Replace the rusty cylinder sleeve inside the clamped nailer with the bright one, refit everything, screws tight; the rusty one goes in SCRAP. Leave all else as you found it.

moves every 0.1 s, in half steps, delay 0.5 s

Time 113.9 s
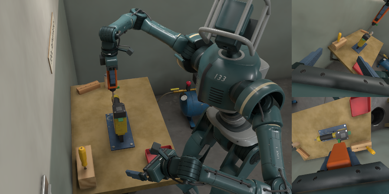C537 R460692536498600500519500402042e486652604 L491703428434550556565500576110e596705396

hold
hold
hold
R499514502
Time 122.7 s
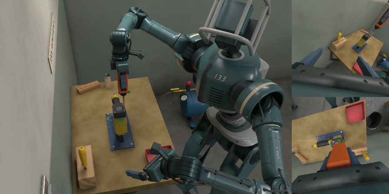C537 R472692527500600500519500402042e485649599 L491703428434550556565500576110e596705396

hold
hold
R498524499
hold
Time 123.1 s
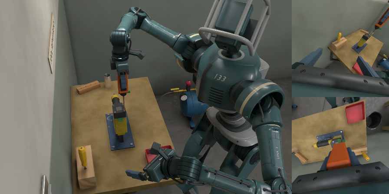C537 R472692527500600500519500402042e485649599 L491703428434550556565500576110e596705396

hold
R496512501
R496502501
R490488499
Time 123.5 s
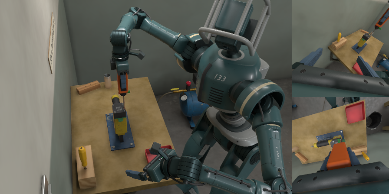C537 R472692527500600500519500402042e485649599 L491703428434550556565500576110e596705396

R482476497
R463480492
R451494490
R457508492
